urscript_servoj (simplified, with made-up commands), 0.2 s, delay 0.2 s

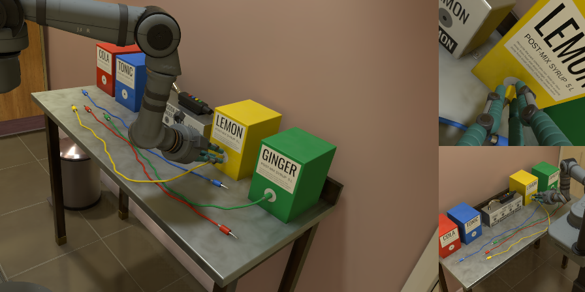R joints 77 -54 87 103 3 -84 110, 614 -261 67, 88 0 -47, 47 1 88, 19. Torso joints 906. Camera -80 -893 605, 65 59 -47, 72 -68 15
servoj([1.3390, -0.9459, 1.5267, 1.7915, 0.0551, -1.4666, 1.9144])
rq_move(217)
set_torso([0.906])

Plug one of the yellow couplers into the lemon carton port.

servoj([1.2959, -0.9354, 1.5560, 1.7065, 0.0457, -1.4547, 1.9276])
rq_move(237)
